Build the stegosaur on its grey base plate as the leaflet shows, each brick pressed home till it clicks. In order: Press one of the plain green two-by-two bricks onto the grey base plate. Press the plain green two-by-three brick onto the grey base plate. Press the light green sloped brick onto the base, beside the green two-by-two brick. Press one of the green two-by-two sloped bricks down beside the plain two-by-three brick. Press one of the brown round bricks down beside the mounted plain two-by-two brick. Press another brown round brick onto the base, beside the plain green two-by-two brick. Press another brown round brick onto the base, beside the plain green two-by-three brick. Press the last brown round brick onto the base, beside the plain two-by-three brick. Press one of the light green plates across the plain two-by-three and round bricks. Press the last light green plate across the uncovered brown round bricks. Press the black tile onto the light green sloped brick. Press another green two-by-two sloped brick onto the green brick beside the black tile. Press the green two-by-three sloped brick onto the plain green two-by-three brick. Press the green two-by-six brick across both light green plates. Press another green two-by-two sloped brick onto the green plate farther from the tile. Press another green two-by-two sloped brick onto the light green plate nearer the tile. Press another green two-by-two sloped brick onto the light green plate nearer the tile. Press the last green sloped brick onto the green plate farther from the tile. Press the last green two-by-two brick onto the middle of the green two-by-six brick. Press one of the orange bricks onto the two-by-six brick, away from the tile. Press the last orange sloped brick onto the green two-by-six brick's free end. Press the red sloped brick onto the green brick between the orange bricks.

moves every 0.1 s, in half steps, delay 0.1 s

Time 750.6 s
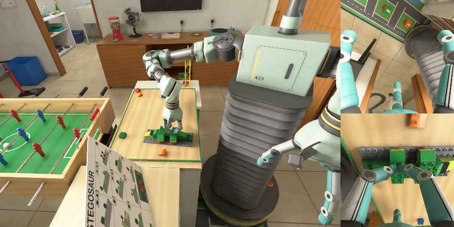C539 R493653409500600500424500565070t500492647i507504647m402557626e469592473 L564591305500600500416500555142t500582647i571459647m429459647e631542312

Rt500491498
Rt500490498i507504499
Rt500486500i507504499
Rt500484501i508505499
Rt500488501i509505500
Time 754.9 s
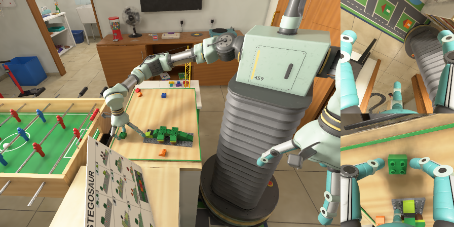C539 R428668421500600500571500571104t500467646i529517647m402557626e470597472 L564591305500600500416500555142t500582647i571459647m429459647e631542312

hold
hold
Rt500504499i497498499
Rt500507498i495497499
Rt500508498i494496499
Rt500507498i494495498
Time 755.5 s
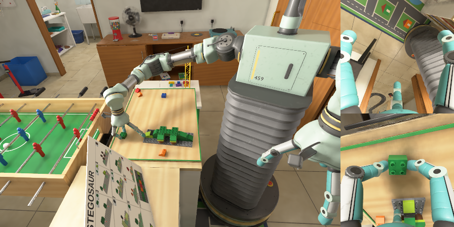C539 R428668421500600500570500571093t500476646i522514647m402557626e470597472 L564591305500600500416500555142t500582647i571459647m429459647e631542312

R500504497i493493497
Rt500504499i493490496
hold
hold
R497492497
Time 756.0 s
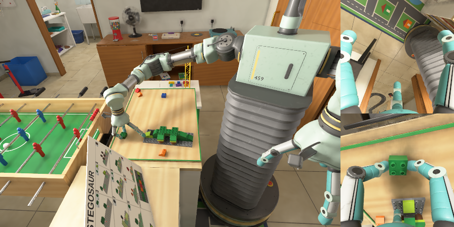C539 R428668421500600500571500571092t500477647i522514647m402557626e470597472 L564591305500600500416500555142t500582647i571459647m429459647e631542312

R497480497
R497466497
R500458497
R499460499
R498468496
